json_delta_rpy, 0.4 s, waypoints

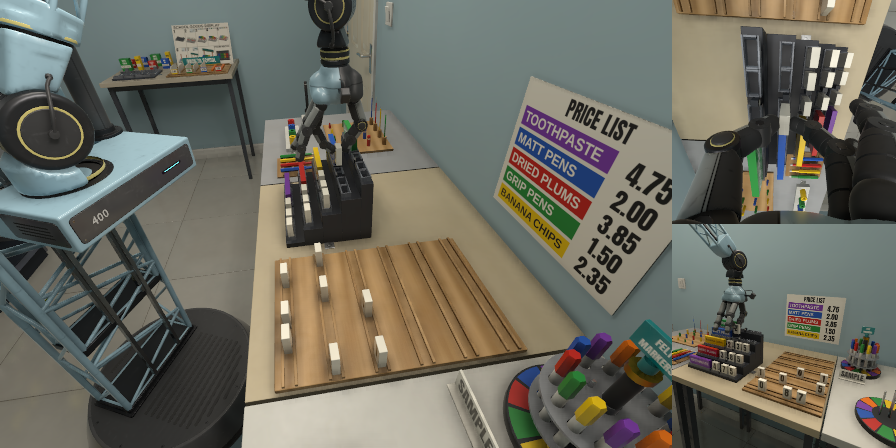R 545 293 205, 1 0 -100, -91 -41 0, 9, tips 0 -17 175, 30 94 177, 0 16 177, -30 102 174. Base. Camera 748 -404 525, -24 76 -61, 96 27 -3

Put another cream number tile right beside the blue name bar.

{"arm": {"position": {"x": -0.5, "y": 4.1, "z": -1.4}, "rotation": {"roll": 0.4, "pitch": 0.0, "yaw": 0.0}, "grip": 0.00, "thumb": {"thumb_x": 0.0, "thumb_y": 8.1, "thumb_z": -3.1}, "index": {"index_x": 0.0, "index_y": -0.1, "index_z": 0.1}, "middle": {"middle_x": 0.0, "middle_y": -13.5, "middle_z": -5.2}, "ring": {"ring_x": 0.0, "ring_y": 6.2, "ring_z": -4.4}}, "base": {"forward": -0.2, "left": 0.0, "turn_left": 0.0}}
